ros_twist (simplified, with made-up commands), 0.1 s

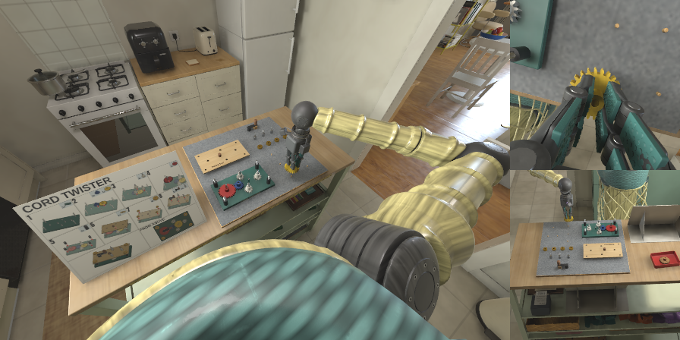R 449 -492 1013, 1 0 -100, -9 -100 0, 14. Base. Head -36 50. Camera 112 -47 1594, 52 -38 -76, -59 -81 0

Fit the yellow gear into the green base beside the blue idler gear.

twist: {linear: {x: 0.074, y: 0.161, z: 0.037}, angular: {x: 0.00, y: 0.00, z: 0.00}}
gripper: {position: 0.000}
cmd_vel: {linear: {x: 0.000, y: 0.000}, angular: {z: 0.00}}
head: {pan: 0.00, tilt: 0.00}
